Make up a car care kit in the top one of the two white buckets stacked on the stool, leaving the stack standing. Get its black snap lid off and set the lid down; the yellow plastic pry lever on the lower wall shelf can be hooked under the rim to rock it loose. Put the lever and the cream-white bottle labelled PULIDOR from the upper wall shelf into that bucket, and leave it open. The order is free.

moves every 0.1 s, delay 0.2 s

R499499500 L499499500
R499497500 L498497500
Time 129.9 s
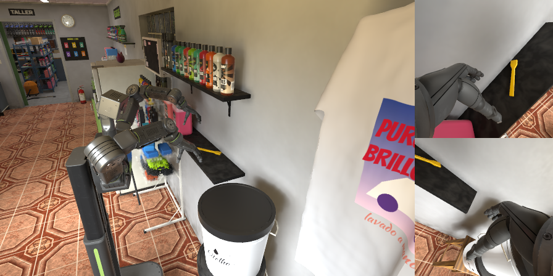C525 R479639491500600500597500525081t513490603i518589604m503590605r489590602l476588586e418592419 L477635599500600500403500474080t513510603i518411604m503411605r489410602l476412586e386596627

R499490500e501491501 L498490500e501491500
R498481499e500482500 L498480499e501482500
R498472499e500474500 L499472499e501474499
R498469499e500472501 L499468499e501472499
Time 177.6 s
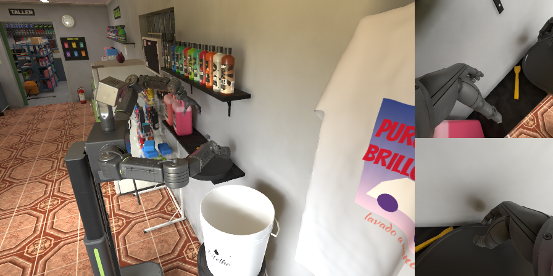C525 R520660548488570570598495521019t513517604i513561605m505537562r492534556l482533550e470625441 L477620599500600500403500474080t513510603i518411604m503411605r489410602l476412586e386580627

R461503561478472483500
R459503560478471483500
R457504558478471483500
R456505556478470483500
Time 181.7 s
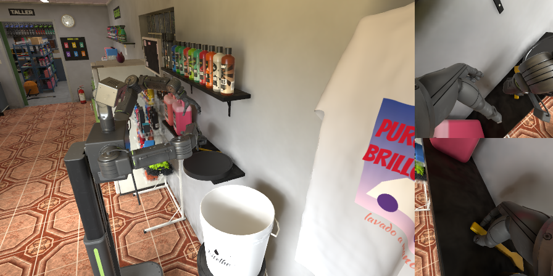C525 R488677596501600502544498590014t512519605i513554605m505537562r492534556l482533550e470627499 L477620599500600500403500474080t513510603i518411604m503411605r489410602l476412586e386581627

Rt500505499i500498499
Rt501509498i501494498m500500499r500500498l500500499
Rt502514497i502489496m500500497l501500498
Rt502515496i502489496r500500497
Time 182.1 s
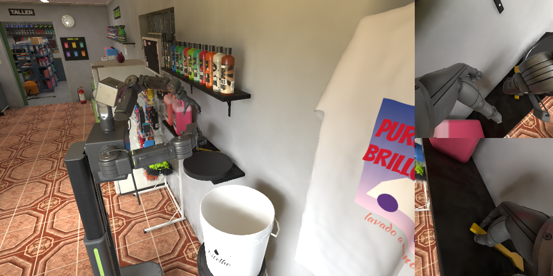C525 R488677596501600502544498590011t512521605i513551606m505537562r492534556l482533550e470627499 L477620599500600500403500474080t513510603i518411604m503411605r489410602l476412586e386581627

Rt502515496i502489496m500500497l501500498
Rm500500497r500500498l501500498
Rr500500498
Rm500500497r500500498l500500498
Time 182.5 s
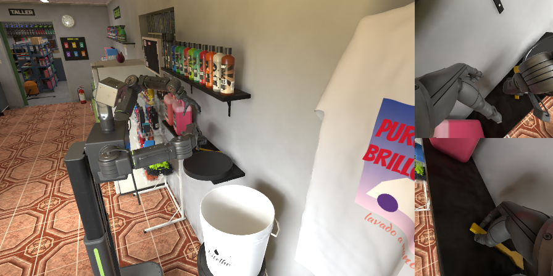C525 R488677596501600502544498590009t512522605i514550605m505537559r492534553l483533548e470627499 L477620599500600500403500474080t513510603i518411604m503411605r489410602l476412586e386581627

hold
Rm500500498r500500498l500500498
Rm500500498r500500498
R499500499t502513497i501490497m500500498r500500498l500501498
R499494499t501510498i500492498m500500498r500501498e500503499
R500486498t501509498i500494498e501501499 Le502498500
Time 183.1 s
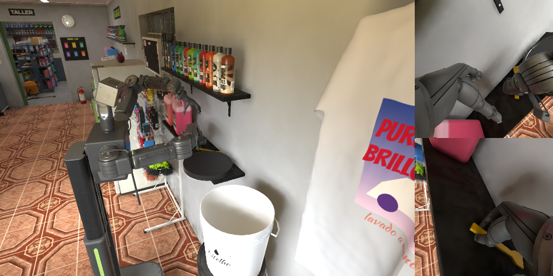C525 R488677596501600502544497590009t512522605i514550605m505537555r492533549l482533545e470627499 L477620599500600500403500474080t513510603i518411604m503411605r489410602l476412586e386581627

R501475496t501507499i501494498m500500501r499502500l500501500
R503467492t501505499i501495498m500500502r499501501l500501501
R505462487m500500503r500500502l500500502
R509457483t501505499i501496499r500500502
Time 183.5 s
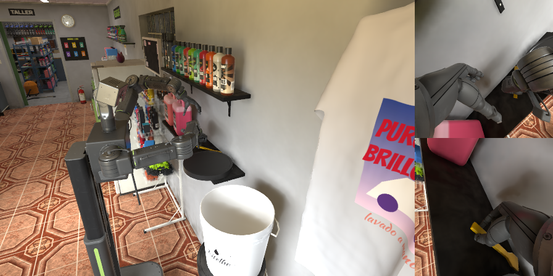C525 R489672596501600502544497590009t512523605i513551606m505537554r492535548l482534544e470627499 L477620600500600500403500475080t513510603i518411604m503411605r489410602l476412586e386581627

R512455481t500504499i500496499m500499503r500500502l500499502
R513454480r500500502
R513454479
R512454479m500500501l501500501
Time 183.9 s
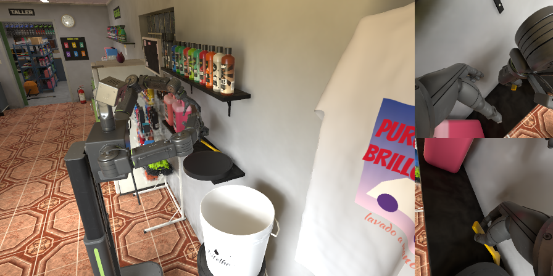C525 R492658591501600503544497590009t513522605i513552605m505537557r492535551l482534546e471621495 L477620599500600500403500475080t513510603i518411604m503411605r489410602l476412586e386580627

R512455480r500500501
R511459481m500500501
R509466484
R506474488
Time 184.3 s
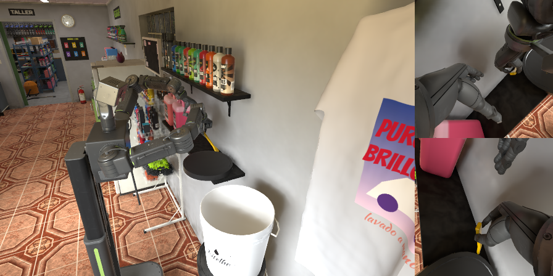C525 R497642584501600503544497590009t512522605i513552605m505536558r492535552l482533547e471614490 L477620599500600500403500475080t513510603i518411604m503411605r489410602l476412586e386580627

R503485492
R501493496l500500501
hold
hold
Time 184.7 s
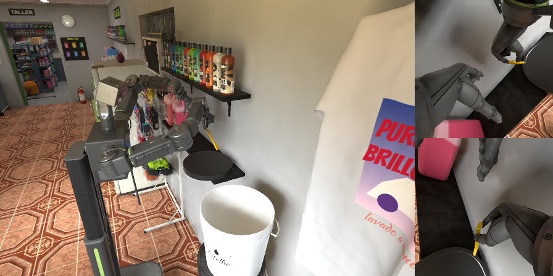C525 R499634581501600503544497590009t512522605i513552605m505536559r492535552l482533547e470610488 L477620599500600500403500475080t513510603i518411604m503411605r489410602l476412586e386580627

hold
R498496490500502500500i501494498
R498491481500504500500t501505499l500500499
R497485467501508499500t501506499m500501499r500500499
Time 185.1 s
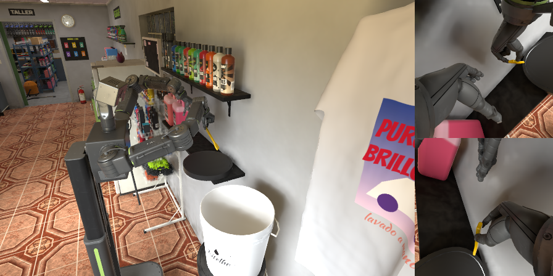C525 R499634581501600503544497590009t512522605i513552605m505536559r492535553l482533548e470610488 L477620599500600500403500474080t513510603i518411604m503411605r489410602l476412586e386580627

R497480456502511499500
R496475446502514499500r500500499l500500499e498480451
R495472440502515500500e493475447
R495471438501516500500e486471445
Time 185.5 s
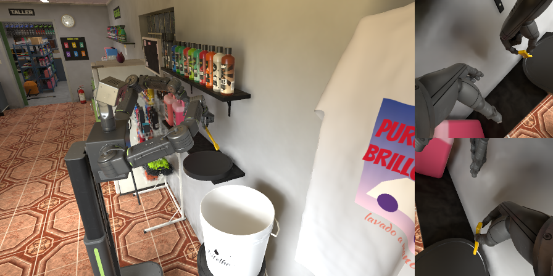C525 R499629570502600504552495585010t513522605i513551605m505537558r492535552l482533547e471607479 L477620599500600500403500475080t513510603i518411604m503411605r489410602l476412586e386580627

R495471437502516500500e483472446
R497473437501516500500e478474447
R499474436501516500500e475477448
R501477435501515500500e472479450
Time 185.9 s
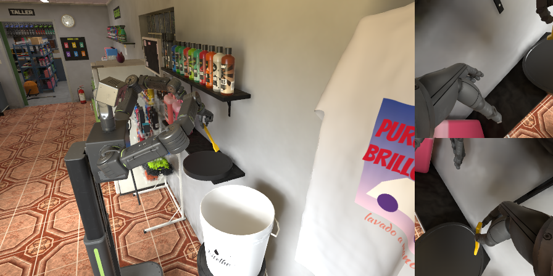C525 R498620550504600506567493574010t513522605i513551605m505537558r492534551l482533547e467598460 L477620599500600500403500475080t513510603i518411604m503411605r489410602l476412586e386581627

R503479434501514500500e472486451
R506483433501513500500e471490453
R509486433501513500500e473498456
R512489433501512500500e474502459
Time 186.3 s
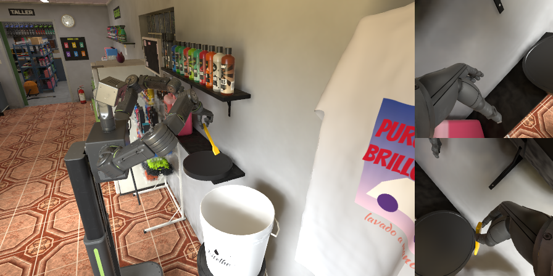C525 R498612528506600507579491561010t513522605i513551605m505537558r492534551l482533547e458591442 L477620599500600500403500475080t513510603i518411604m503411605r489410602l476412586e386580627

R514491434501512500500e476506462
R515493434501511500500e478511465
R516494435501510500500e482515468
R516495435501510500500e482515471
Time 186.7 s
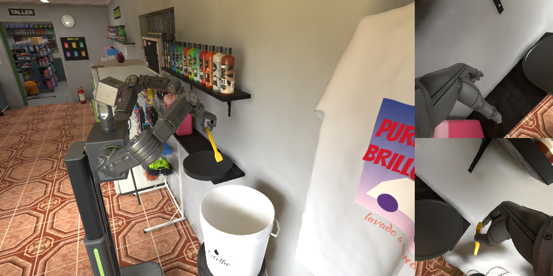C525 R503609506507599508587490549010t513522605i513551605m505537558r492534551l482533547e449591427 L477620599500600500403500475080t513510603i518411604m503411605r489410602l476412586e386580627

R517495435500510499500e481512475
R517495434500511499500e483513478
R516495435500510499500e486515480
R516495435501510500500e489516483
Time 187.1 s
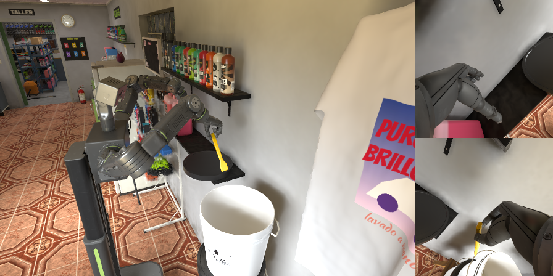C525 R509607484508599509592489538010t513522605i513551605m505537558r492534551l482533547e442596417 L477620599500600500403500475080t513510603i518411604m503411605r489410602l476412586e386580627

R517496435501510500500e491515486
R517498435500511500500e492514488
R517503438500510500500e494513490
R517516445501509503500
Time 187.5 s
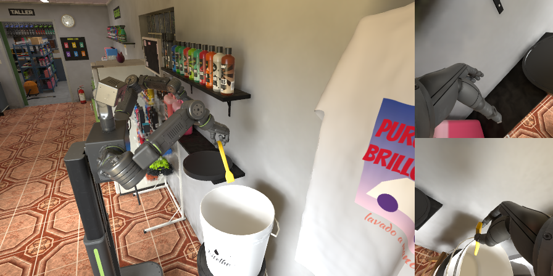C525 R515606461509599510596488527010t513522605i513551605m505537558r492534551l482533547e437601410 L477620599500600500403500475080t513510603i518411604m503411605r489410602l476412586e386581627

R517531455502507505500
R515546470503505508500t499506499m500500499r500500499
R512554483503503509500
R510558492503501510500
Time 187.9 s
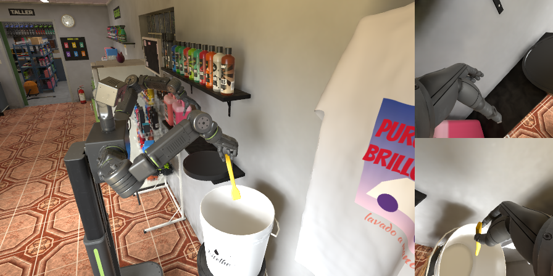C525 R521613443506599511598492517010t513522605i513551605m505537558r492534551l482533547e436607407 L477620599500600500403500475080t513510603i518411604m503411605r489410602l476412586e386581627

R509559496503500510500
R509558498503500509500
R508556498503500509500
R508554498503500508500
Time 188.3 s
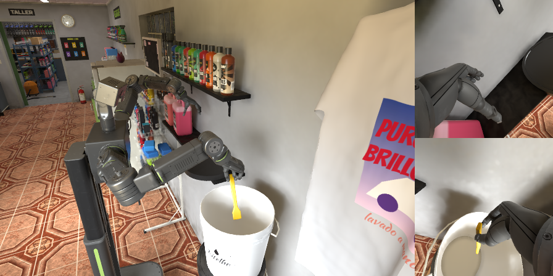C525 R525633440494599515599503516009t511522605i513551605m505537557r492534551l482533546e437613405 L477620599500600500403500475080t513510603i518411604m503411605r489410602l476412586e386580627

R508552498503500507500
R508550498503500507500
R508549498503500506500
R508548498502501506500t502506499
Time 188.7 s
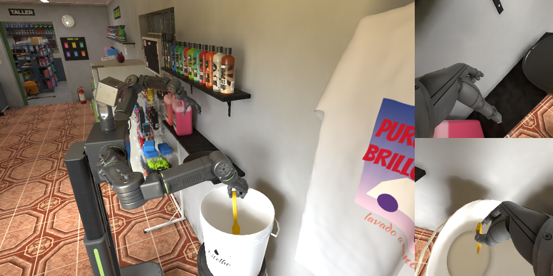C525 R528651439485597519598512516009t511522605i513551605m505537557r492534551l482533546e440617406 L477620599500600500403500475080t513510603i518411604m503411605r489410602l476412586e386580627

R508546498502501506500
R505540498
R503532499501500502500
R500524500
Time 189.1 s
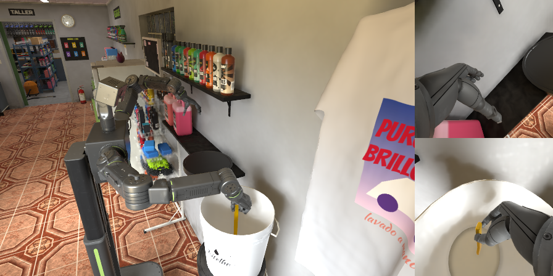C525 R531668438477595522597519516010t512522605i513551605m505537557r492534551l482533546e444621408 L477620599500600500403500474080t513510603i518411604m503411605r489410602l476412586e386580627

R498518500500500500500
R498511501
hold
hold
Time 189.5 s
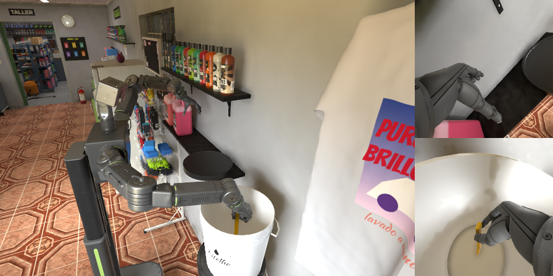C525 R531677438476595522596521517010t512522605i513551605m505537557r492534551l482533546e446623409 L477620599500600500403500475080t513510603i518411604m503411605r489410602l476412586e386580627

hold
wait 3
R498499501
R498499502
hold
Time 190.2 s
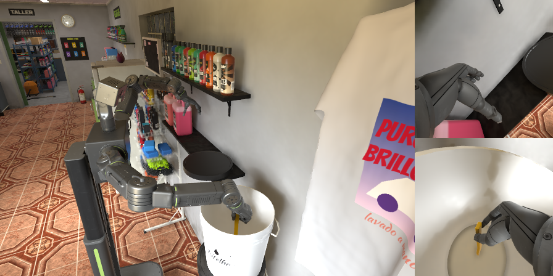C525 R531678438476595522596521516010t513522605i513551605m505537557r492534551l482533546e446624409 L477620599500600500403500474080t513510603i518411604m503411605r489410602l476412586e386580627

Rt499506499
hold
hold
Rt500503499i500497499
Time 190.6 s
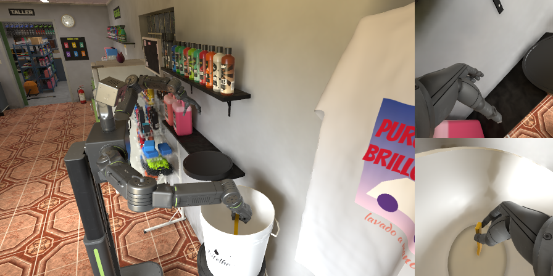C525 R531678438476595522596521516010t512522605i513551605m505537557r492534551l482533546e446624409 L477620599500600500403500475080t513510603i518411604m503411605r489410602l476412586e386580627

Rt501500500i500499500
Rt501499500i500501500
Rt500498500i500502500
Rt500498500i500503500
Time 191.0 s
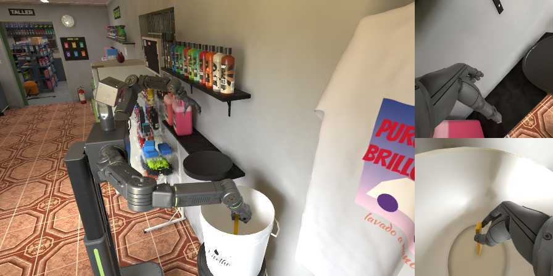C525 R531678438476595522596521516011t512521605i513552605m505537557r492534551l482533546e446624409 L477620599500600500403500475080t513510603i518411604m503411605r489410602l476412586e386580627

Rt500497500i500503500
Rt500493500i500509500m500500502r500500502l500500501
Rt500489499i499514500m500499503r500499502
Rt500492499i499512500m500499503r500499504l500500501
